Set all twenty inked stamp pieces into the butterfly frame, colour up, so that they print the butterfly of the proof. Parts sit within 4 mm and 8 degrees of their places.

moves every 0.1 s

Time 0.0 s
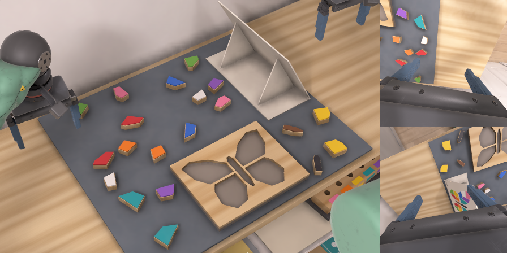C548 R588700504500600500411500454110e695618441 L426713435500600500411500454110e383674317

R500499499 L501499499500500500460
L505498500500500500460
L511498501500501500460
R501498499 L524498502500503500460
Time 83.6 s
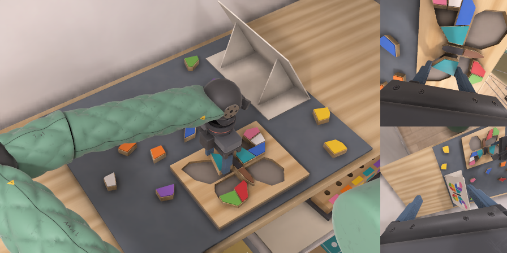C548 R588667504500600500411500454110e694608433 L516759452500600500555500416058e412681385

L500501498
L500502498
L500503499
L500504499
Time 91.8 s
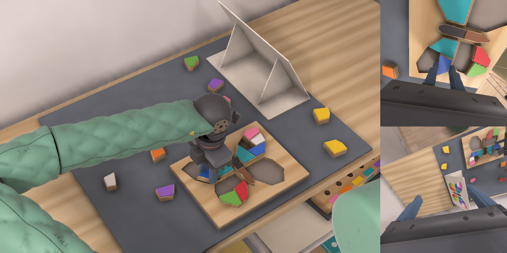C548 R588667504500600500411500454110e694609433 L510762444500600500555500417027e406682378

L500504498
L500504498
L500503497
L500501497
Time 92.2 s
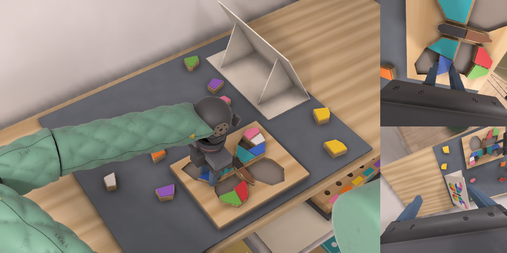C548 R588667504500600500411500454110e694609433 L510764444500600500555500417027e406684378

L500500497
hold
hold
L500499499
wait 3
L499499499500500500510
L499499499500500500505
hold
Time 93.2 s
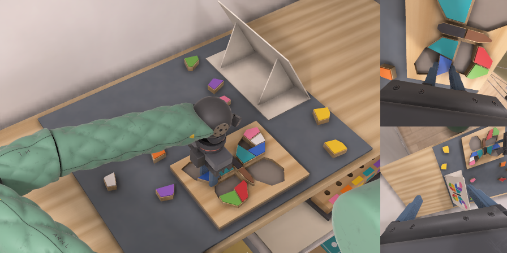C548 R588667504500600500411500454110e694609433 L510764444500600500555500417029e406684378

hold
L500497498
L501493498
L499488498
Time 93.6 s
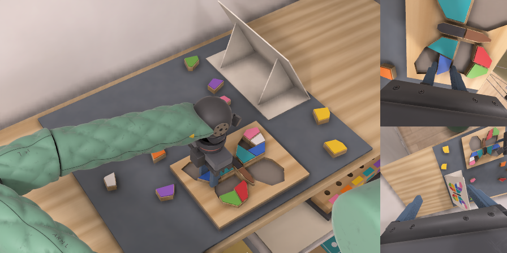C548 R588667504500600500411500454110e694609433 L510763444500600499555500417032e406683378

L494483499
L484482499501500500515
L468485499
L452491498
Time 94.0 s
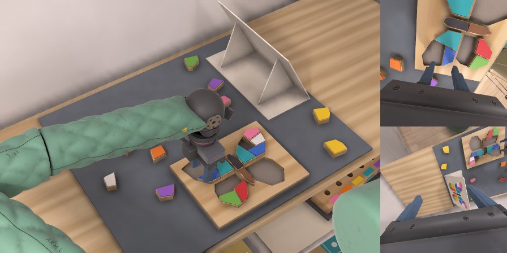C548 R588667504500600500411500454110e694609433 L504757444499600500555501417047e402680372

L439496498e476501458
L432498498e476502454
L430499499e479504456
L432500499e482506459
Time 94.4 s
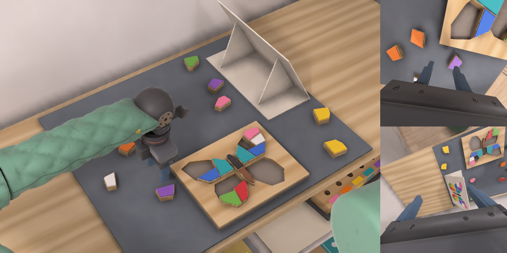C548 R588667504500600500411500454110e694609433 L480756444500600500555500417047e392681352

L437502499500500500500e486506465
L446505498
L462507498
L478509499
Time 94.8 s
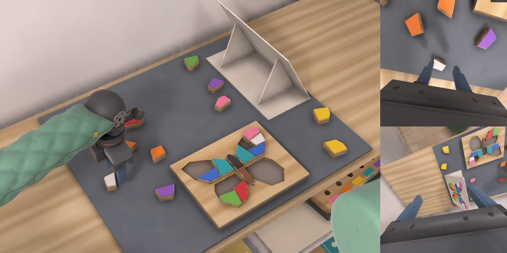C548 R588667504500600500411500454110e694609433 L454759444500600500555500417047e387683339

L491508500
L498505500
hold
hold
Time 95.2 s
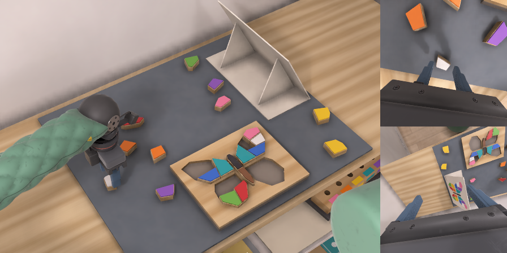C548 R588667504500600500411500454110e694609433 L452762444500600500555500417047e386685338

hold
L500504499
L500509499
L500512499
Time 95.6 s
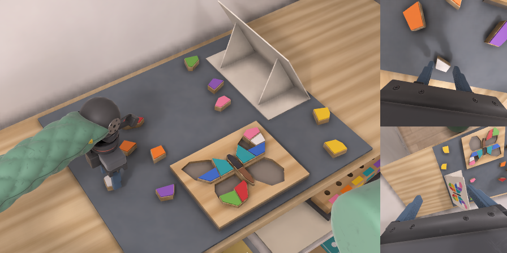C548 R588667504500600500411500454110e694609433 L452764444500600500555500417047e386686338

L500510499
L500507499
L500503499500500500487
hold
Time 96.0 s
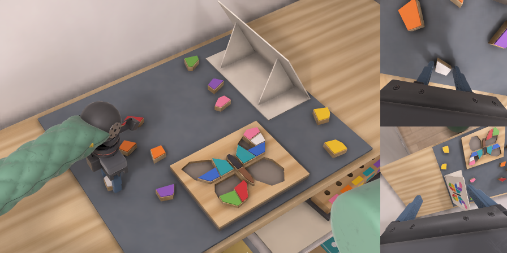C548 R588667504500600500411500454110e694609433 L452767444500600500555500417047e386687339

hold
hold
L500498499
L500491499
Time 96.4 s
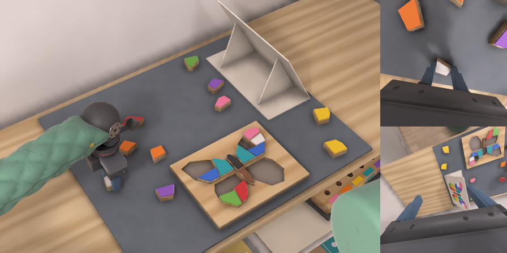C548 R588667504500600500411500454110e694609433 L452767444500600500555500417037e386687339

L501483499500500500496
L503474499500497500500e502489504
L508470499500492500500e503485506
L518474501500482500500
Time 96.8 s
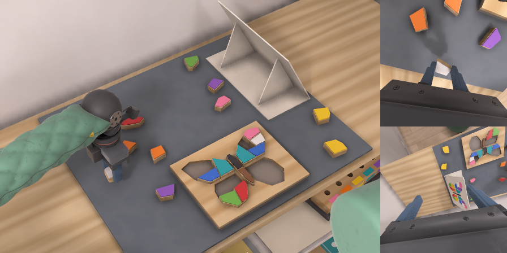C548 R588667504500600500411500454110e694609433 L454757444500600500562500422037e387683338

L529482502500472500500
L539491504500463500500
L546497504500456500500e512497534
L549499504500453500500e515496538
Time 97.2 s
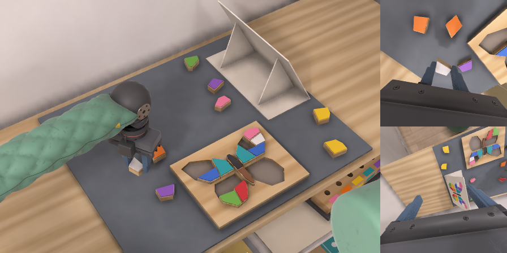C548 R588667504500600500411500454110e694609433 L471754446500600500594500466037e390680348

L547499504500454500500e515497536
L547499504500453500500e518497538
L546499504500454500500
L546498504500454499500
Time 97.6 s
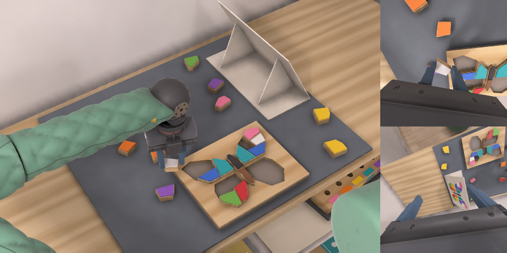C548 R588667504500600500411500454110e694609433 L491754448500600500595501532037e397677363

L543499503501457499500
L534501502501465500500
L523504501500476500500e514501522
L512507500500487499500
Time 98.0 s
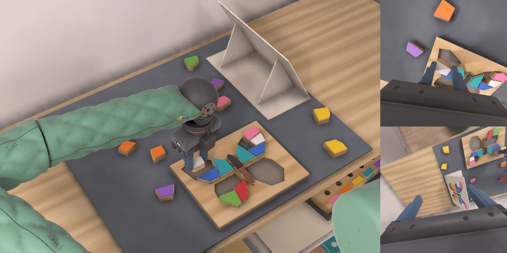C548 R588667504500600500411500454110e694609433 L504755449500600500572500570037e404677374

L504508499
L500508498500499500500
L499506499
hold
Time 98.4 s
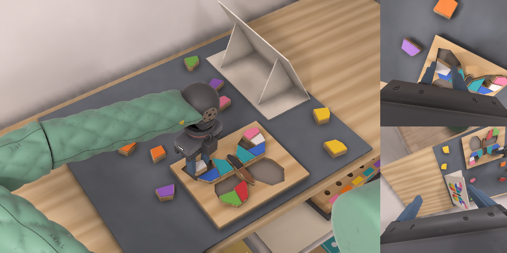C548 R588667504500600500411500454110e694609433 L504759449500600500570500571037e405678376

hold
hold
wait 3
L500500498
L499501498
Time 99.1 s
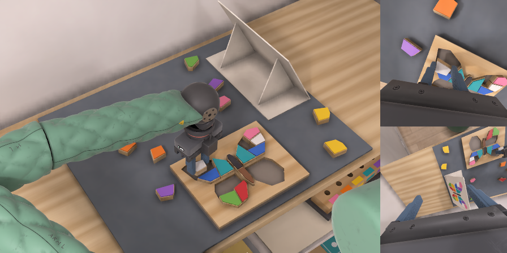C548 R588667504500600500411500454110e694609433 L504759449500600500570500571037e405679376

L498502499
L499503499
L500504499
L501504498
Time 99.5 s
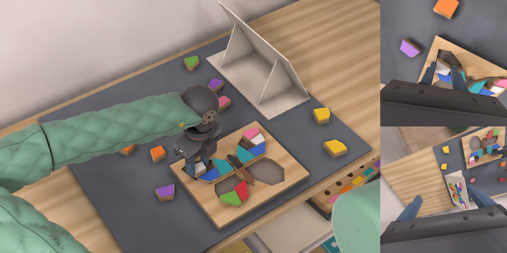C548 R588667504500600500411500454110e694609433 L504761449500600500570500571037e405680376

L501504498
L500504498
L500504498
L499504498
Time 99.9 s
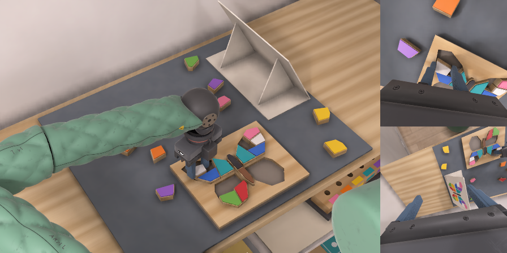C548 R588667504500600500411500454110e694609433 L504763449500600500570500571037e405681376

L499504497
L499502497
L500500497
hold
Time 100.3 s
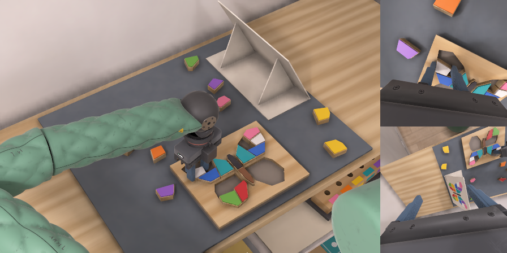C548 R588667504500600500411500454110e694609433 L504764448500600500570500571037e404682376

hold
L500499499
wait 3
L500499499500500500510
L500499499500500500505
hold
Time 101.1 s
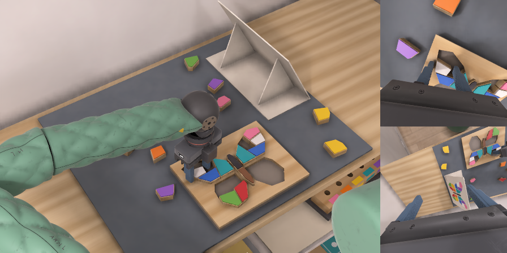C548 R588667504500600500411500454110e694609433 L504764448500600500570500571047e405682376

hold
L499498498
hold
L499497499
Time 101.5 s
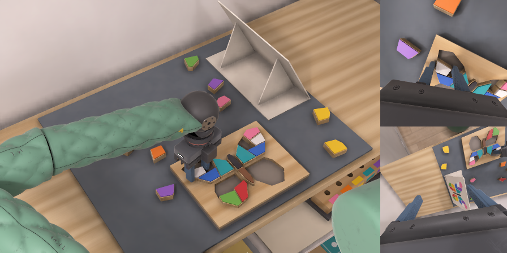C548 R588667504500600500411500454110e694609433 L504764448500600500570500571042e404682376

L500493499
L501488500
L502483504500499500500
L504482515500497500514
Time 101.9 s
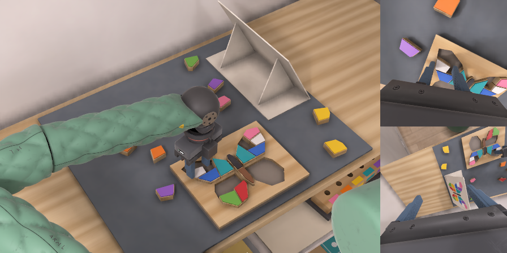C548 R588667504500600500411500454110e694609433 L504760449500600500570500572042e405680376

L509486532500494500500
L514492549500491500500
L517496563501489500500e536502544
L519497570501488500500
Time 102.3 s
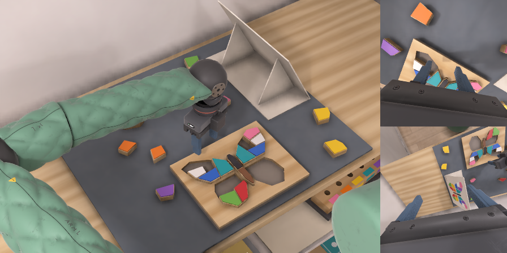C548 R588667504500600500411500454110e694609433 L509757465500600499563501578056e415679388

L520498573501487500500
L520499571501487500500
L519502566501488500500
L515504555501490500500
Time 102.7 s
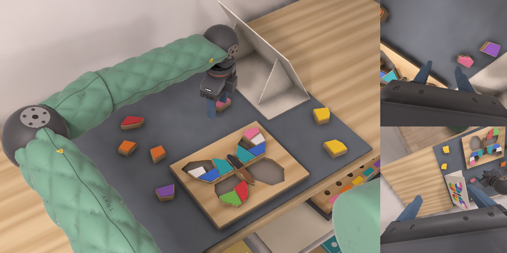C548 R588667504500600500411500454110e694609433 L518757498500600499546501589056e433681406

L511508540501493500500
L505509522501496500500
L501507508
L499504502
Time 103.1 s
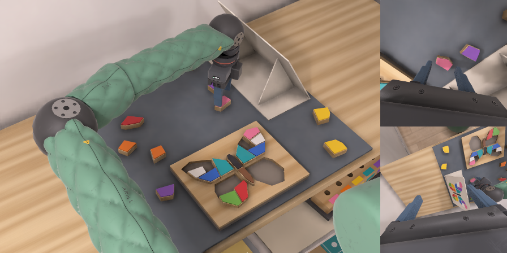C548 R588667504500600500411500454110e693608433 L521761510500600499539501592056e442685413

hold
hold
hold
L500504499501499500500
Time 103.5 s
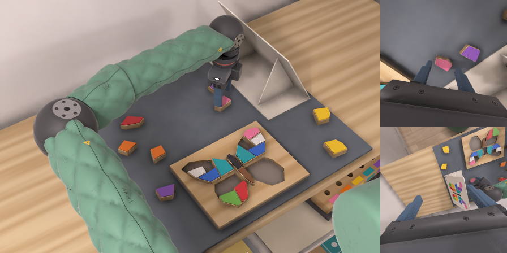C548 R588667504500600500411500454110e694608433 L521761510500600500539500592056e442685413

L500510499
L500512499
L500510499
L500506498
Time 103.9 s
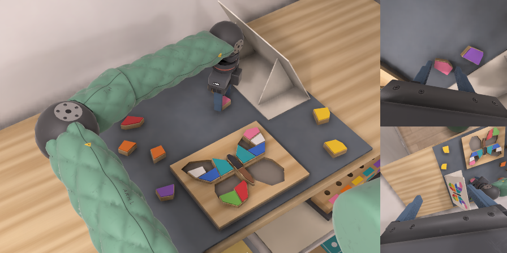C548 R588667504500600500411500454110e694608433 L522766510500600500538500592056e443687413

L500503498500500500487
hold
hold
hold
L500497499
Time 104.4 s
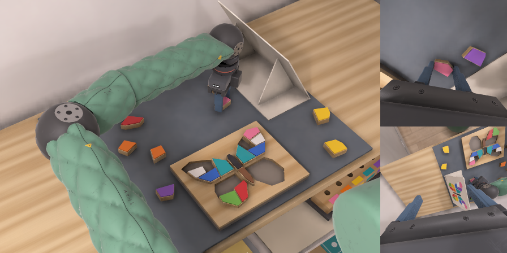C548 R588667504500600500411500454110e694608433 L522767510500600500538500592046e443688413

L500490499500500500496
L499482498
L498473495500501500500
L496470488500502500500
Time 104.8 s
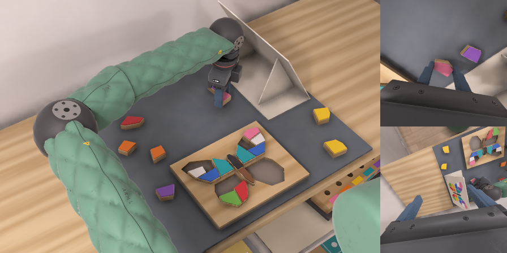C548 R588667504500600500411500454110e694608433 L521761510500600500539500592046e442685412

L490474474500505500500
L484482459500507500500e474488480
L480491446500510500500
L478496440500511500500
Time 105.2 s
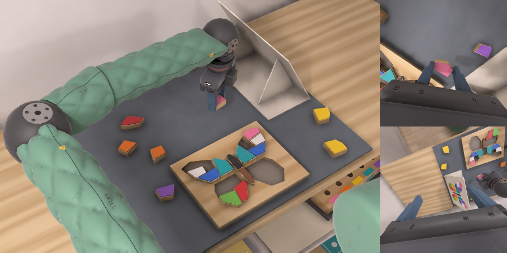C548 R588667504500600500411500454110e693608433 L516754495500600501548499588046e430678403

L476500435499512500500
L476500434499512500500
L476499436499512500500
L478500441499511500500
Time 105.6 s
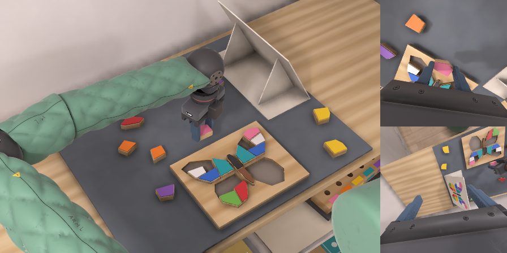C548 R588667504500600500411500454110e694609433 L506754469500600501562499578046e413677386

L483502452499509500500
L488505465499507500500
L493508481
L497509492e499504499
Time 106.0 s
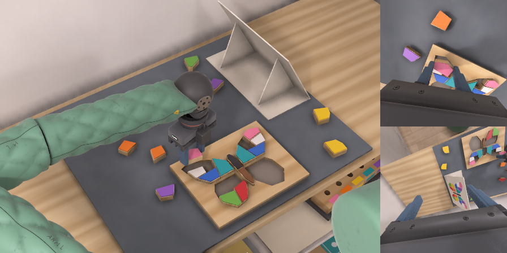C548 R588667504500600500411500454110e694609433 L500756454500600500570500572046e405679375

L499508498e501505503
L500505499e501506503
Le501506503
L499501498
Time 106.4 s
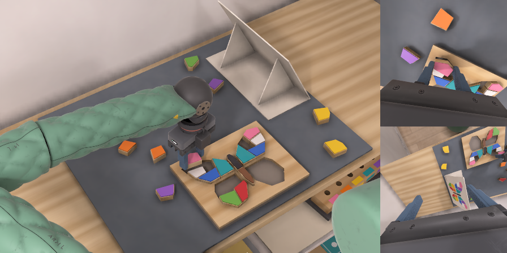C548 R588667504500600500411500454110e694609433 L500759454500600500569500572046e404680375

hold
hold
hold
L500500499500501500500
L500502499
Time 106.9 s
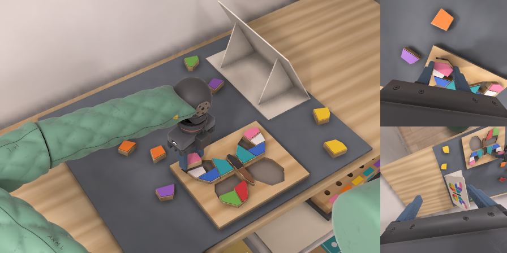C548 R588667504500600500411500454110e694608433 L500759454500600500570500572046e404680375

L500503499
L500503499
L500504498
L500504497
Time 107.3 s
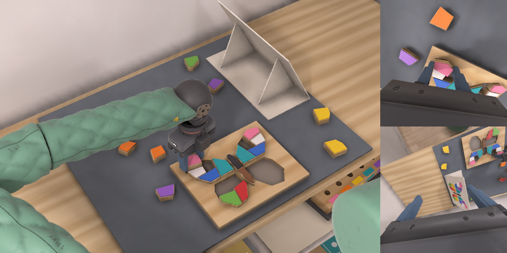C548 R588667504500600500411500454110e694608433 L500761454500600500570500571046e405681376

L500504497
L500503498
L500504499
L499504499
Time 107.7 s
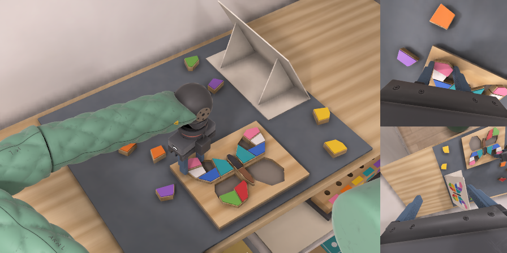C548 R588667504500600500411500454110e694608433 L500763453500600500570500571046e404682376

L499503499
hold
hold
L499499499500500500510
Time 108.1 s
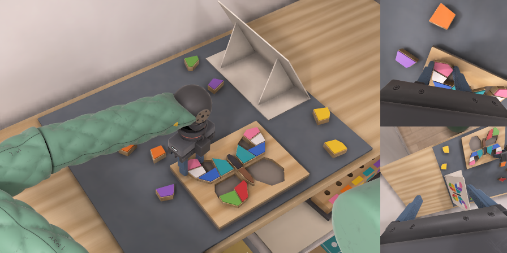C548 R588667504500600500411500454110e694608433 L500764453500600500570500571046e404683376

L499499499500500500505
hold
hold
L500498499
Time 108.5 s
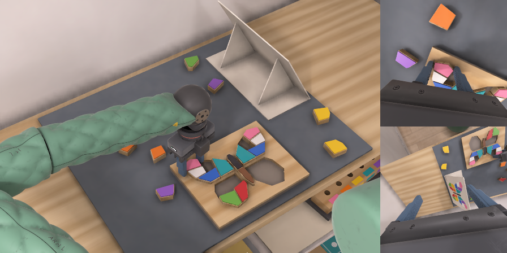C548 R588667504500600500411500454110e694608433 L500765453500600500570500571051e404683376

L500494499
L501489499
L505484498500501500500
L513481497500502500500e508489509
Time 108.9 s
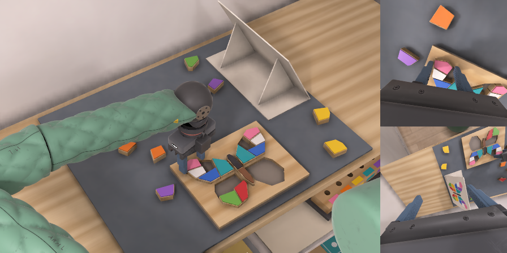C548 R588667504500600500411500454110e694608433 L501761453500600500570500571051e405681376

L530483497500505500500
L548489496500507500500
L564494497500510500500
L574498498500512500500
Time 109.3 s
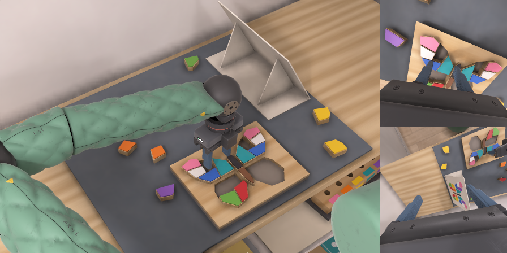C548 R588667504500600500411500454110e694609433 L519756452500600500577500564051e414678388

L577499501501512500500e550503552
L579499504501512499500e557502552
L578498510500512499500
L575498516500512500500
